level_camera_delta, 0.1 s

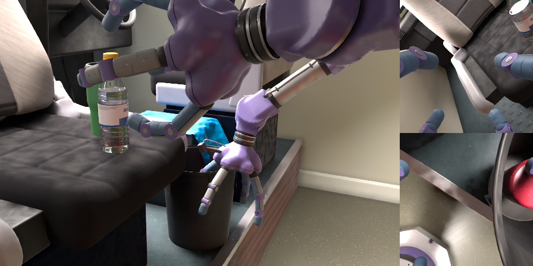R 79 532 1034, -25 96 -13, 57 26 78, 195, tips 0 -110 179, 113 -2 178, 0 110 179, -110 0 179. L -96 83 535, -82 29 49, 52 2 86, 109, tips 0 65 179, 65 0 179, 0 -64 179, -65 0 179. Camera 713, 0 30 95, 100 -1 0

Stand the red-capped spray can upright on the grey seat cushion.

R511501504497500496499t500500499i491505503m500500500r500500500 L500500500500500500501t500501500i500500500m500500500r500499500
